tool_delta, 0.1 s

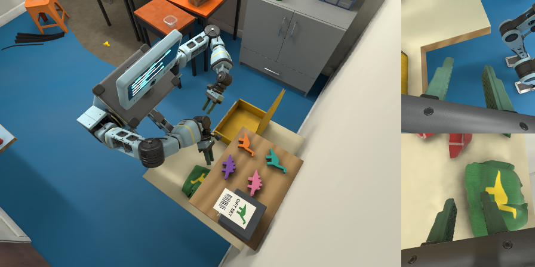R 13 1108 418, 20 69 -70, -36 -61 -71, 34. L -5 1121 739, -51 60 -61, -52 35 78, 40. Base. Camera 1936, -3 89 46, 100 3 0

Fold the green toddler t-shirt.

R503504495511498489495 L500500500 B500500500
